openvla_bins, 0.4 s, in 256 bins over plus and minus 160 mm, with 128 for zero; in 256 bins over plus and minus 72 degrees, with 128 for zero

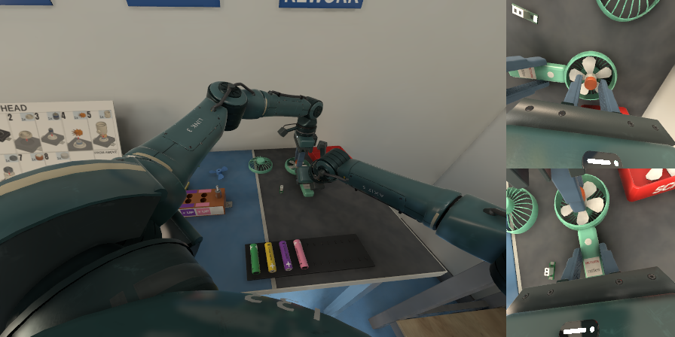R 188 46 611, -4 27 96, 100 -4 5, 33. L 181 -31 672, -1 78 63, 3 -63 78, 31. Base. Head 42 39. Camera 443, 0 -78 -63

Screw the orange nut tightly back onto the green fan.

128 128 128 128 128 128 0 128 128 128 128 126 126 0 128 128 128 128 128
